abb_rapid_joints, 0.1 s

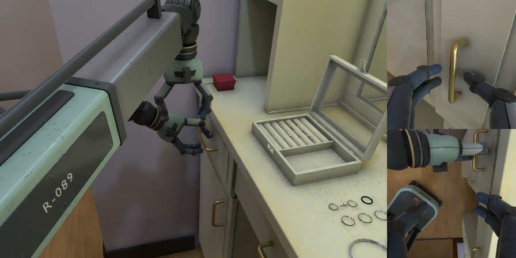R joints -13 98 221 0 -98 58, 668 -29 889, 0 0 -100, 71 -71 0, 74, tips 0 -46 146, 12 45 147, -12 45 147. L joints -5 75 195 53 -41 109, 780 -18 736, 57 -57 -59, 42 -41 81, 32, tips 0 27 146, 12 -23 147, -12 -23 147. Torso joints 534. Camera 99 -402 1287, 72 44 -54, 52 -85 0
T_ROB_R: MoveAbsJ [-12.9,98.1,221.0,0.0,-98.2,58.0], vmax, fine, tool0;
T_ROB_R: g_MoveTo 74.0;
T_ROB_R: Set_thumb [0.0,-46.0,145.8];
T_ROB_R: Set_index [11.5,45.2,146.9];
T_ROB_R: Set_middle [-11.5,44.9,146.7];
T_ROB_L: MoveAbsJ [-4.7,74.6,194.5,52.6,-41.3,109.2], vmax, fine, tool0;
T_ROB_L: g_MoveTo 32.4;
T_ROB_L: Set_thumb [0.0,26.7,146.4];
T_ROB_L: Set_index [11.5,-22.8,146.8];
T_ROB_L: Set_middle [-11.5,-22.9,146.8];
Set_torso [533.8];

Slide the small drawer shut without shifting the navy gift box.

T_ROB_R: Set_thumb [0.0,-46.1,145.8];
T_ROB_R: Set_index [11.5,45.5,147.0];
T_ROB_R: Set_middle [-11.5,45.4,146.7];
T_ROB_L: MoveAbsJ [-5.4,74.8,203.9,52.0,-40.8,110.2], vmax, fine, tool0;
T_ROB_L: g_MoveTo 31.8;
T_ROB_L: Set_thumb [0.0,25.7,146.4];
T_ROB_L: Set_index [11.5,-22.7,147.0];
T_ROB_L: Set_middle [-11.5,-22.8,147.0];
